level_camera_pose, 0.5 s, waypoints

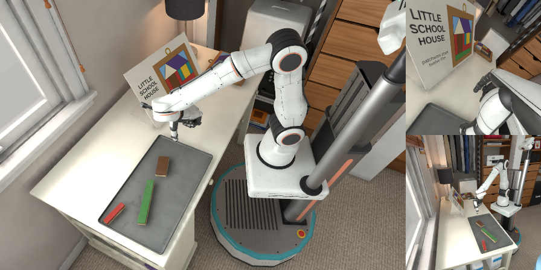R -66 900 730, -1 100 -1, 49 2 87, 65, tips 21 7 176, 21 125 178, 9 62 105, -14 57 94, -30 55 85. Base. Camera 1760, 2 79 61, 100 -3 0
R484725432499600499549502587065t500500500i500500500m500500500r500500500l500500500 B500500500

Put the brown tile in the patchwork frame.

R464729396500600500508500600064r500500499
